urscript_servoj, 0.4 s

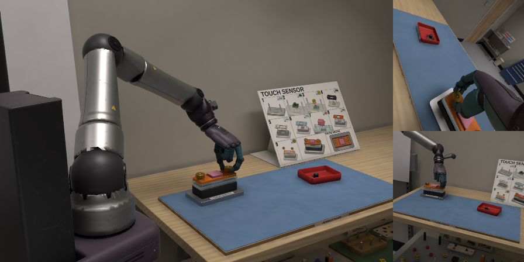R joints -48 50 -44 83 -6 57 95, 597 79 97, 1 0 -100, 26 -97 1, 20, tips 11 30 124, 24 64 125, 6 66 125, -10 43 56, -22 42 51. Torso joints 686. Base. Camera -451 -729 571, 72 64 -26, 66 -75 -1
servoj([-0.8407, 0.8730, -0.7694, 1.4435, -0.1056, 0.9947, 1.6521])
rq_move(202)
set_thumb([0.011, 0.030, 0.124])
set_index([0.024, 0.064, 0.125])
set_middle([0.006, 0.066, 0.125])
set_ring([-0.010, 0.043, 0.056])
set_little([-0.022, 0.042, 0.051])
set_torso([0.686])
set_base([0.000, 0.000, 0.0000])

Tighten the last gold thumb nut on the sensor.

servoj([-0.8372, 0.8740, -0.7666, 1.4368, -0.1022, 1.0005, 1.6506])
rq_move(177)
set_thumb([0.011, 0.024, 0.124])
set_index([0.024, 0.070, 0.125])
set_middle([0.006, 0.072, 0.126])
set_ring([-0.010, 0.042, 0.057])
set_little([-0.021, 0.042, 0.051])
set_base([0.000, 0.000, 0.0002])
